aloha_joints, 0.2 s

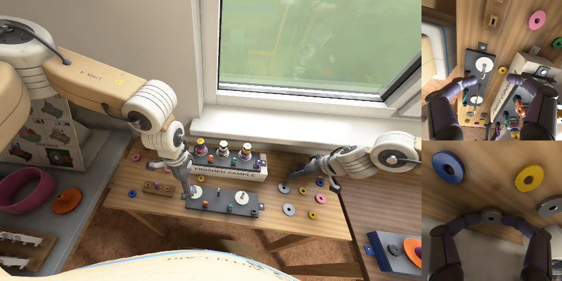R joints 79 50 -110 100 -37 -18 8, 439 -274 4, 33 23 -91, -56 83 0, 32, tips 0 -25 130, 0 23 130. L joints 98 15 -111 116 -63 -7 25, 319 102 82, 5 -13 -99, 96 29 1, 49, tips 0 33 131, 0 -32 130. Torso joints 463. Base. Camera 99 8 585, 61 8 -79, 12 -99 0
[1.704, 0.258, -1.939, 2.018, -1.096, -0.128, 0.439, 0.39, 0.000, 0.033, 0.131, 0.000, -0.032, 0.130, 1.384, 0.865, -1.927, 1.749, -0.652, -0.314, 0.135, 0.26, 0.000, -0.025, 0.130, 0.000, 0.023, 0.130, 0.463, 0.000, 0.000, 0.000]

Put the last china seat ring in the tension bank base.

[1.664, 0.438, -1.960, 1.978, -1.017, -0.176, 0.346, 0.38, 0.000, 0.033, 0.130, 0.000, -0.033, 0.130, 1.415, 0.886, -1.915, 1.784, -0.690, -0.305, 0.148, 0.14, 0.000, -0.015, 0.125, 0.000, 0.009, 0.124, 0.463, 0.000, 0.000, 0.000]
